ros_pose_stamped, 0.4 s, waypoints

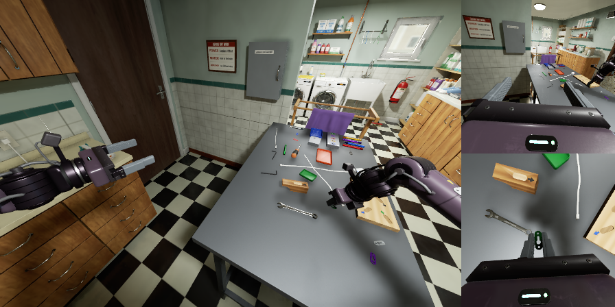R 557 -369 959, 37 8 -93, 21 -98 0, 15. L 482 294 1225, 79 -61 -7, -62 -79 -3, 110. Base. Camera 142 6 1475, 81 6 -58, 8 -100 0
right_pose: {position: {x: 0.5574, y: -0.3688, z: 0.9591}, orientation: {x: -0.976, y: -0.103, z: -0.191, w: 0.019}}
right_gripper: {position: 0.0148}
left_pose: {position: {x: 0.4823, y: 0.2939, z: 1.2252}, orientation: {x: 0.689, y: -0.247, z: 0.647, w: 0.213}}
left_gripper: {position: 0.1100}
base: {forward: 0.0000, left: 0.0000, turn_left: 0.000}

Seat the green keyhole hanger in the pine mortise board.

right_pose: {position: {x: 0.5574, y: -0.3694, z: 0.9589}, orientation: {x: -0.976, y: -0.103, z: -0.191, w: 0.019}}
right_gripper: {position: 0.0000}
left_pose: {position: {x: 0.4826, y: 0.2934, z: 1.2253}, orientation: {x: 0.689, y: -0.248, z: 0.647, w: 0.213}}
base: {forward: -0.0359, left: -0.1077, turn_left: 0.058}
